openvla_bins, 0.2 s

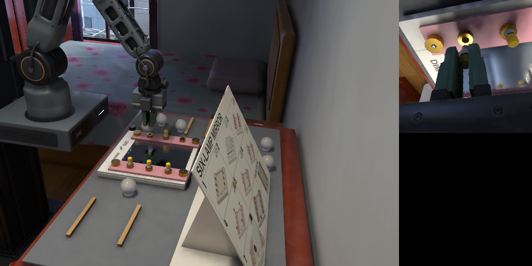R -159 -38 1123, -7 88 47, 98 14 -13, 11. Base. Camera 599, 6 -88 -47

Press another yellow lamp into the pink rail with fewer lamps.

128 135 132 128 128 128 16 128 128 128
